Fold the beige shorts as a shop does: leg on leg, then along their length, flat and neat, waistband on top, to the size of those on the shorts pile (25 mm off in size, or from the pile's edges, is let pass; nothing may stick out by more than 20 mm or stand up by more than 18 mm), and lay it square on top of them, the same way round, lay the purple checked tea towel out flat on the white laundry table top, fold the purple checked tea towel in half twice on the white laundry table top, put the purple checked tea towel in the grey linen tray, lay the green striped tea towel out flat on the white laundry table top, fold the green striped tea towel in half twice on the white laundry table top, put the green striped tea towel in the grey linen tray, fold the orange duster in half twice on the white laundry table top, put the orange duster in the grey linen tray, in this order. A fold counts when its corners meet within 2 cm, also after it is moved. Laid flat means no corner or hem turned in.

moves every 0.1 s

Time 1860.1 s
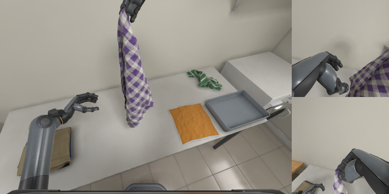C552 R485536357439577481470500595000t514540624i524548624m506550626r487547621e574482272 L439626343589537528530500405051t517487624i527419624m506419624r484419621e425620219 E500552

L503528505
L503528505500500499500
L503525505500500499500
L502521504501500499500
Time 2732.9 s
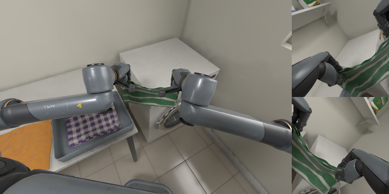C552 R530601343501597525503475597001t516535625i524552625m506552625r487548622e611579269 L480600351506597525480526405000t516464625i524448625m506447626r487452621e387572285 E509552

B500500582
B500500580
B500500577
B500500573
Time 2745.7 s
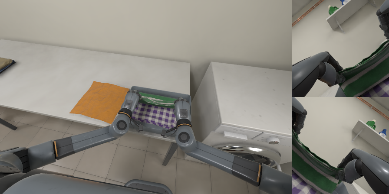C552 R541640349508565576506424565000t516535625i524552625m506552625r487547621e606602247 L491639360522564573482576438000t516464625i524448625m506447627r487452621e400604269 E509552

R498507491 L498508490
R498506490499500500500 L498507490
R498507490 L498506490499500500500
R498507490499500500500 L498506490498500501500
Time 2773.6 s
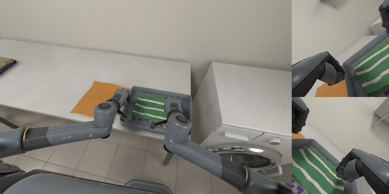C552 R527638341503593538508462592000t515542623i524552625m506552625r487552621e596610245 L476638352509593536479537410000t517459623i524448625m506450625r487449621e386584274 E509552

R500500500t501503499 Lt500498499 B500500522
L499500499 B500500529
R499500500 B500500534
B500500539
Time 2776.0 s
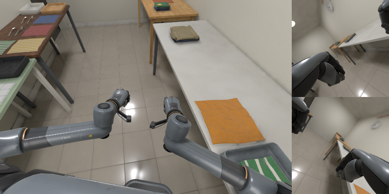C552 R527638341503593538507462592000t515542623i524552625m506552625r487552621e597610243 L475638352509593536479537410000t517459623i524448624m506450625r487449621e388584277 E509552

R501500499 B500500570
B500500565
B500500561
B500500557
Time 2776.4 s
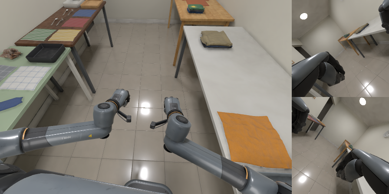C552 R527638341503593538507462592000t515542623i524552625m506552625r487552621e597610243 L475638352509593536479537410000t517459623i524448624m506450625r487449621e387584276 E509552

B500500551
B500500545
R501500500 B500500540
B500500534
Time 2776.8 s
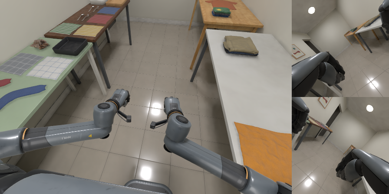C552 R527638341503593538507462592000t515542623i524552625m506552625r487552621e597610244 L475638352509593536479537410000t517459623i524448624m506450625r487449621e387584275 E509552

L501499500 B500500527
B500500521
L501500500 B500500515
R501500500500501500500 L501500500 B500500509
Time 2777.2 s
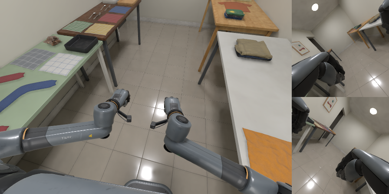C552 R527638341503593538508462592000t515542623i524552625m506552625r487552621e596610245 L476637352509593536479537410000t517459623i524448624m506450625r487449621e386584274 E509552

L501500500 B502500502
B508500500
R501500500 B517500499
Lt500498499 B528500499
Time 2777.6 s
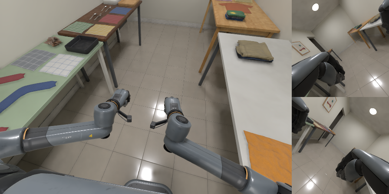C551 R527638341503592538508462592000t515542623i524552625m506552625r487552621e596610247 L476637353509593537479538410000t517459623i524448624m506450625r487449621e387585275 E509552

B538500499
B547500499
B553500500
B559500500
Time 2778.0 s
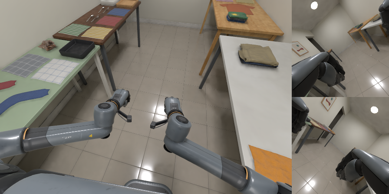C552 R527638341503593538508462592000t515542623i524552625m506552625r487552621e596610242 L476637352509593537479538410000t516459623i524448624m506450624r487449621e386584271 E509552

B563500500
B565500499
B566500499
B565500500
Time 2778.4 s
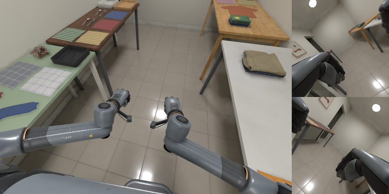C552 R527638341503593538508462592000t515542623i524552625m506552625r487552621e596610242 L476638352509593536479537410000t516459623i524448624m506450624r487449621e386584270 E509552

Lt501497499 B562500500
B558500500
Lt501496500 B552500500
B544500500
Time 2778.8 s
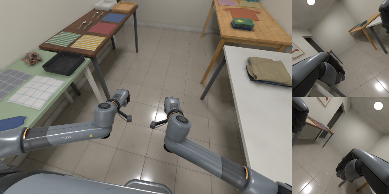C552 R527638341503593537508462592000t515542623i524552625m506552625r487552621e596610242 L476638352509593536479537409000t517459623i524448624m506450625r487449621e386584270 E509552

B535500500
Lt500497499i500502500 B526500500
B515500500
B506500499
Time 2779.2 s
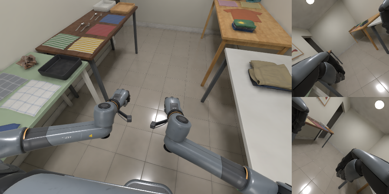C552 R527639341503593537508463592000t515542623i524552625m506552625r487552621e596610245 L476638352509593536479537409000t516459623i524447625m506450625r487449621e386584273 E509552

Lm500500499 B501500496
Lt501497499i500503499 B499500491
B499500484
Lt501496499i500504499m500501500 B500500477
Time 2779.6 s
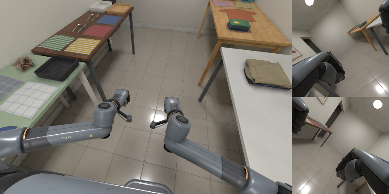C552 R528638341503593538508462592000t515542623i524552625m506552625r487552621e596610246 L476637352509593536479538410000t517459623i524448625m506449624r487449621e387584274 E509552

B501500470
L501500501 B500500465
R501500500 L501500500t500497499i500502499 B500500460
Lt500498499 B500500456
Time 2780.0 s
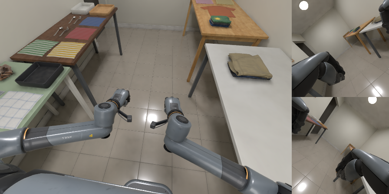C552 R528638341503593538508462592000t515542623i524552625m506552625r487552621e596610245 L476638352509593536479537410000t516459624i524448625m506449625r487449621e387585274 E509552

B500500450
L501500500t501497499 B500500445
B500500441
R501500499 B500500436
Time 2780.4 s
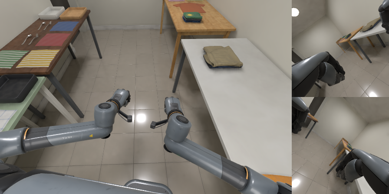C552 R528638341503593538508462592000t515542623i524552625m506552625r487552621e596610248 L476638352509593536479537410000t517459623i524448625m506450624r487449621e385585271 E509552

Li500503499 B500500432
B500500428
B500500425
B500500423
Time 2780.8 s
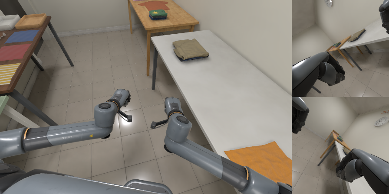C552 R528638341503593538508462592000t515542623i524552625m506552625r487552621e596610245 L476638352509593536479537410000t517459623i524448625m506450624r487449621e387585274 E509552

L501500500 B500500421
B500500418
B500500416
B500500415
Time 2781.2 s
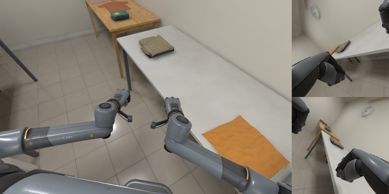C552 R528638341503593538508462592000t515542623i524552625m506552625r487552621e596610248 L476638352509593536479537410000t517459623i524448625m506450624r487449621e385585270 E509552

B500500415
B500500416
B500500415
Li500502499 B500500417
